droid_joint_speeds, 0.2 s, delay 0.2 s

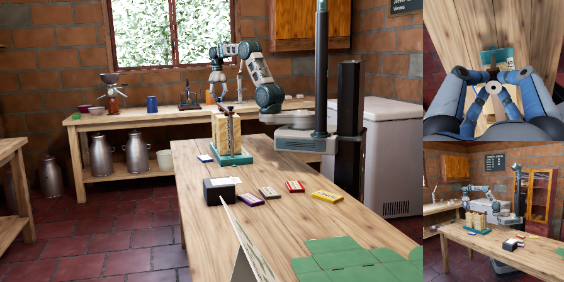R joints -22 48 25 73 0 82 170, 599 -131 303, 0 0 -100, -96 29 0, 26, tips 0 -22 156, 23 0 156, 0 22 157, -22 0 157. Torso joints 594. Base. Camera -449 1860 567, 48 -85 -22, -88 -48 -5

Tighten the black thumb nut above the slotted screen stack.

[0.18, -0.21, -0.09, 0.13, 0.01, -0.05, -1.83, 0.74, 0.000, -0.032, 0.000, 0.033, 0.000, 0.001, 0.000, 0.040, -0.003, -0.034, 0.000, 0.002, 0.000, 0.000, 0.000, 0.00]
